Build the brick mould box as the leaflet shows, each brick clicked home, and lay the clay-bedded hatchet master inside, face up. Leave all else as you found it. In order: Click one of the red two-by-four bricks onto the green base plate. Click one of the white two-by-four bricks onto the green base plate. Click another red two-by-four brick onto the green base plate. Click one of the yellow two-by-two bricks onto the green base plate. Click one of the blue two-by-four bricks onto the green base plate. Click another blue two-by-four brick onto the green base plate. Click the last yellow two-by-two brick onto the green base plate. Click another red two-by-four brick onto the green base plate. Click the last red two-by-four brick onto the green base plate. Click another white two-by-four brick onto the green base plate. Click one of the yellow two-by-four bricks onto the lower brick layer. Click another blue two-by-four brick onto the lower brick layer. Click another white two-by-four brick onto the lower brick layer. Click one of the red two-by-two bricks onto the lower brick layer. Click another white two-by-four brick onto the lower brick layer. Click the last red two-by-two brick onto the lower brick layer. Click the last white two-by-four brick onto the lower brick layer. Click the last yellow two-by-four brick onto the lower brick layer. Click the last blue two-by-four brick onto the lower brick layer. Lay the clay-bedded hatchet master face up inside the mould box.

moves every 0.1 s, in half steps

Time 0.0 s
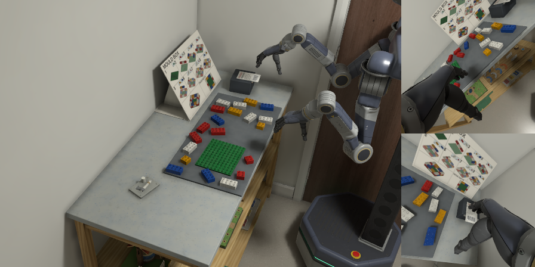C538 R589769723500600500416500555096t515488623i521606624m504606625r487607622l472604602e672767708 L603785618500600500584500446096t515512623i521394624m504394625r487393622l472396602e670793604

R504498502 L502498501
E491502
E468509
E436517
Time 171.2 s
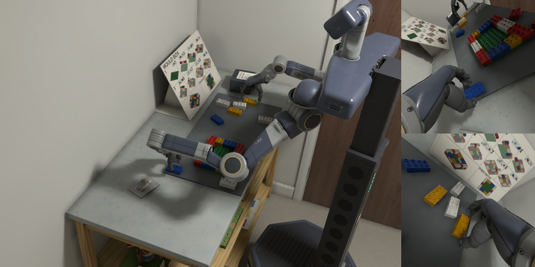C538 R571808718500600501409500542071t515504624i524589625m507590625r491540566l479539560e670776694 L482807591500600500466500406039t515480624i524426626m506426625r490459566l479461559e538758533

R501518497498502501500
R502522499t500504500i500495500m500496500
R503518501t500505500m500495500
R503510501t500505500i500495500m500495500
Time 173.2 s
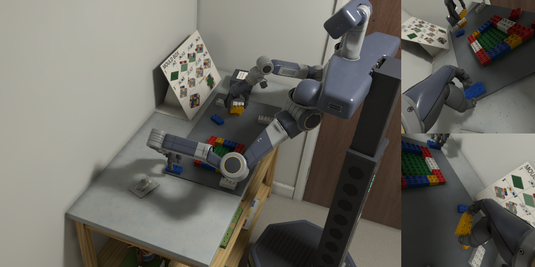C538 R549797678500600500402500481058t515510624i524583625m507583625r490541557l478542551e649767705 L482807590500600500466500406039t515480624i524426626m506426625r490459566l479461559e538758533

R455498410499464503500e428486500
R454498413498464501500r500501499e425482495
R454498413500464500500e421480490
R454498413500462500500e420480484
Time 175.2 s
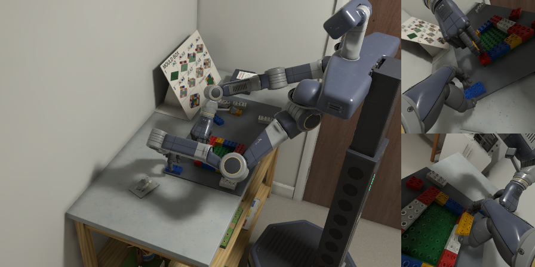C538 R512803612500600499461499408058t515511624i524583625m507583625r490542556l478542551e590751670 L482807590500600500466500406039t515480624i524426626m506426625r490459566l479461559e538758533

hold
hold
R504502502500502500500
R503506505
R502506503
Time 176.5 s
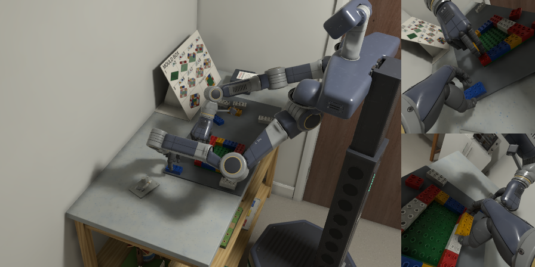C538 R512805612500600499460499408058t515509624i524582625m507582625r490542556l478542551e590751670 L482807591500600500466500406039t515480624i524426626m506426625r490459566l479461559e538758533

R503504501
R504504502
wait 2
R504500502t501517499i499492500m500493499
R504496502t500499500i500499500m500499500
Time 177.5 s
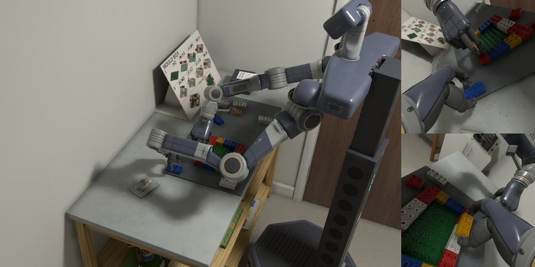C538 R512805612500600499460499408066t515505624i524586626m507586625r490542556l478542551e590751670 L482807590500600500466500406039t515480624i524426626m506426625r490459566l479461559e538758533

R504480502t500496500r500497503l500498505
R507470503502498499500t500499500r500499506l500499504
R507478503r500500504l501498504
Rt500501500r500499503l501499504
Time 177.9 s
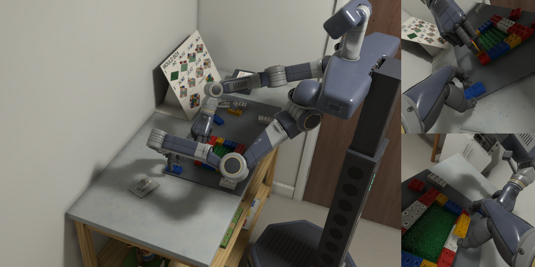C538 R513800613501600500461500408072t515503624i524590626m507590625r490540562l479539556e590749672 L482807590500600500466500406039t515480624i524426626m506426625r490459566l479461559e538758533

Rr500500502l501499504
Rt500504500i500497500m500496500r500500504l500500503
Rt500512500i500489500m500488500
Ri500489500m500488500
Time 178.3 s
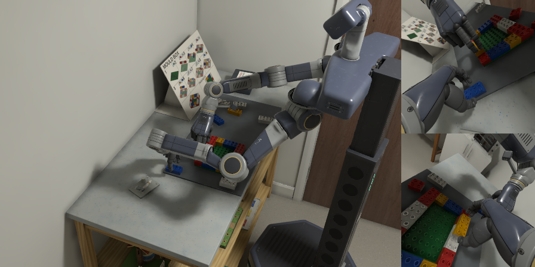C538 R513800613501600500461500408053t515512625i524581626m507580626r490540566l479539559e590749671 L482807590500600500466500406039t515480624i524426626m506426625r490459566l479461559e538758533

Rt500511500i500489500m500488500
Rt500510500m500495500
Rt500508500i500494500m500495500
Rt500503500i500495500m500496500
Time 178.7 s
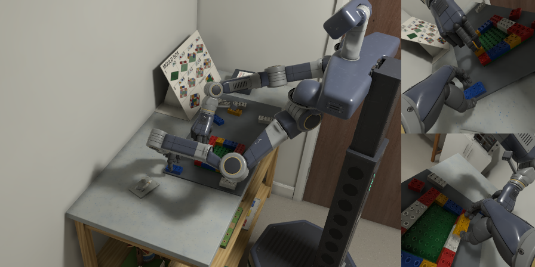C538 R513800613501600500461500408037t515522625i524573626m507573626r490540566l479539559e590749671 L482807590500600500466500406039t515480624i524426626m506426625r490459566l479461559e538758533

Ri500498500m500498500
Rt501507499i499495499m500495499r500501499l500500499
R503504501t500501500i500499500m500499500r500501500l501500500
R503510501
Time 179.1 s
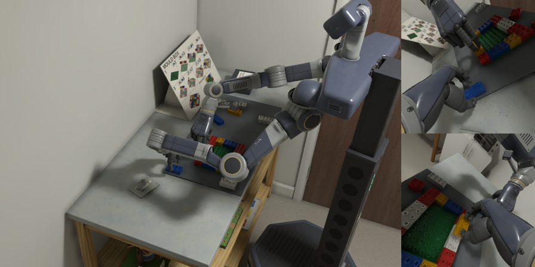C538 R513801613501600500461500408030t516525624i523569625m507569625r490541566l479539559e590749671 L482807590500600500466500406039t515480624i524426626m506426625r490459566l479461559e538758533

R503520501r500500501l500500501
R503534501i500502500m500502500
R504542502i500503500
R505548504i500504501
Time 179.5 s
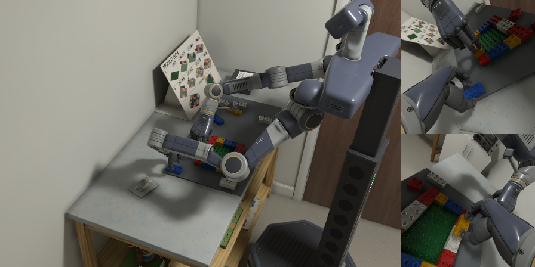C538 R513802612500600500461500408031t515523624i523568625m506570625r490540566l479539560e589750670 L483807590500600500466500406039t515480624i524426626m506426625r490459566l479461559e538758533

R505548504502500499500i501505501m500502501
R505548504t499499501i501505501m500502501
Ri501506501
Ri500504501
R506544506t500504500i500500501m500499500r500500498l500500498
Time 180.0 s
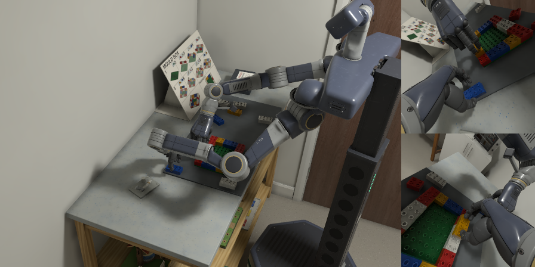C538 R513802612500600500461500408031t516523624i524568625m506570625r490540566l479539560e589749669 L483807591500600500466500406039t515480624i524426626m506426625r490459566l479461559e538758534

R505518504t500506499i500499500m500498499r500500497l501500497 L496506501
R505494504l501500498e503496515 L496514501
R507482514498506501500t500498501i500504501m500504501r500500499 L499520503
R512474528498516501500t499485502i500515501m500514502r500500501l500500501 L506518501t500497500i500505500m500504500
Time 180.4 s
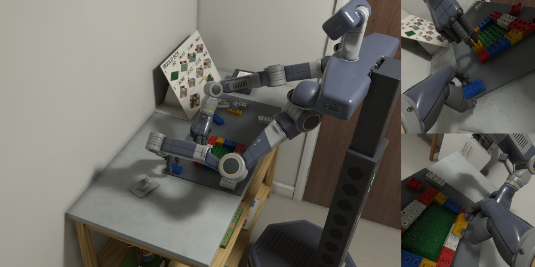C538 R513800614501600500457501410031t515525624i524571625m507572625r491540564l479539558e590749673 L481811591500600500466500406039t515480624i524426626m506426625r490459566l479461559e538759534

R519480550498524501500t499478501i500520500m500520501r500500502l500500502 L508510502t500496500i500506500m500505500
R521488568501530502500t500482500i500516500 L507506500t500496500i500506500m500505500
R521496575500534500500 L503504501t500497500i500506500m500505500
R520500578500536500500 Lt500497500i500506500m500505500
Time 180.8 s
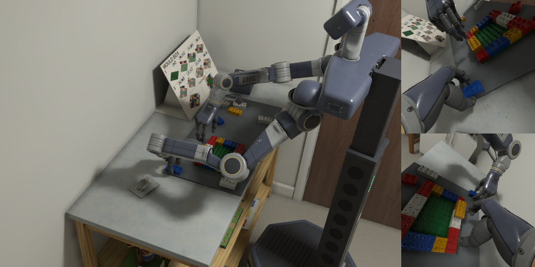C538 R517798629500600500437500422070t515504625i524590626m507589625r491540566l479539559e598752685 L482813591500600500466500406029t515477624i524433626m506432626r490459566l479461559e538760535

R519500579500536500500e547510553 Li499503499m500502499
R520498580500536500500e547506548 L502498499t501485496i498507497m500506497r500500498l500499498
R520498580500536500500e547508541 L502488499500494500500t502474492i498512496m499511495r500500497
R521500579500536500500 L503474501500488500500t503471490i498514495m499512495r500500497l501500497
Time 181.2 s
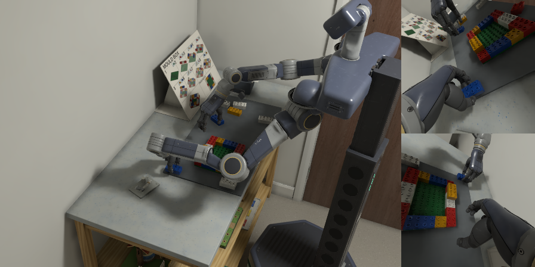C538 R521798647500600500418500443071t515504624i524590626m507589625r491540566l479539559e609755696 L482811591500600500469500405026t515475624i523434625m506433625r490459564l479460557e538760534

R521500579500536500500 L507460503500478500500t503471490i498515495m499513495r500500497l501499498
R521498579502536499500 L509450506500470500500i498516495r500500497l501499498
R521500579502536499500 L512448511500466500500r500500497l500500498
R521500579500536500500e539504522 L517450515500464500500t502472490r500500497l500500498e519506475
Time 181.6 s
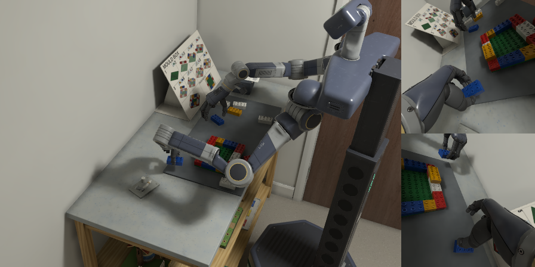C538 R525798665500600500405500468071t515504624i524590626m507589625r491540566l479539559e620758702 L483800592500600500492500400026t515475624i523434625m506434625r490459560l479460555e542761529

R521500579500536500500 L523456521500464500500e521508477
R520498580500536500500 L530462528500464500500r500499497l500499498e522514486
R521498579500536500500 L535474534500464500500e523520492
R520500580500536500500 L539486537500462500500e522522497
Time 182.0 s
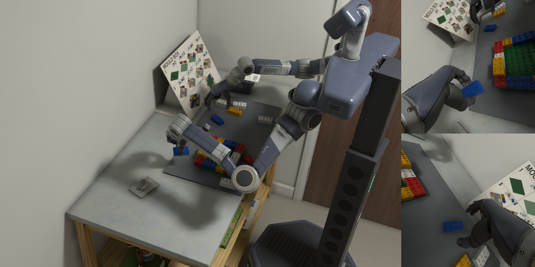C538 R529798683500600500400500496071t515504624i524590626m507589625r491540566l479539559e629759706 L490794599500600500520500402026t515474624i523434625m506434625r490459557l478459552e547764525

R519500579500536500500 L541492540500462500500r500499498l500499498
R520498580502536499500 L541496540500464500500
R521500579502536499500 L541500540502464499500
R520502578500536500500 L540500538502464499500
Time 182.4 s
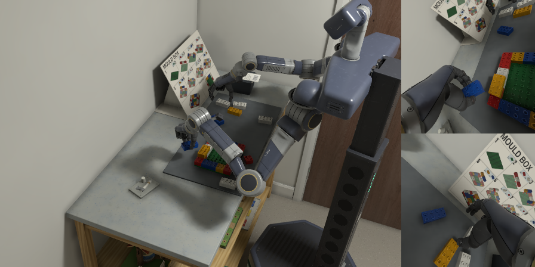C538 R534798701500600500403500524071t515504624i524590626m507589625r491540566l479539559e635761708 L498793608500600500547500412026t515474624i523434625m506434625r490458556l478458551e552770527

R519510576500536500500e517500503 L540498538500464500500
R518520567500534500500e513502501 L541498540500464500500
R512528547502526499500 L541500540500464500500
R507532524502518499500 L540500538500464500500
